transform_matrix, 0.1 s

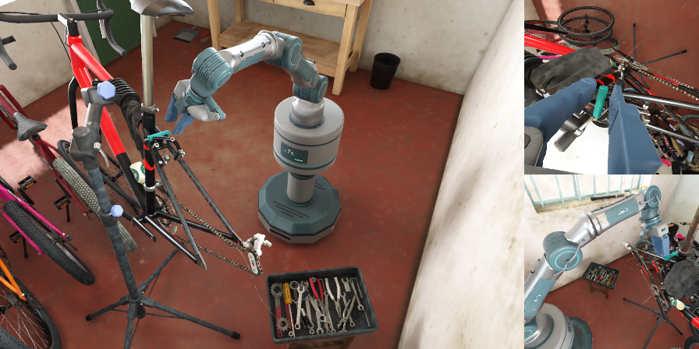R 718 -152 1201, 18 -51 -84, 34 83 -44, 26. Camera 1265 446 1845, -58 -33 -74, -49 87 -1
matrix: -0.923 0.340 0.179 0.718 0.208 0.834 -0.512 -0.152 -0.323 -0.436 -0.840 1.201; gripper: 0.026

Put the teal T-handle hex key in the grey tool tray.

matrix: -0.925 0.332 0.182 0.718 0.200 0.836 -0.510 -0.157 -0.322 -0.436 -0.840 1.195
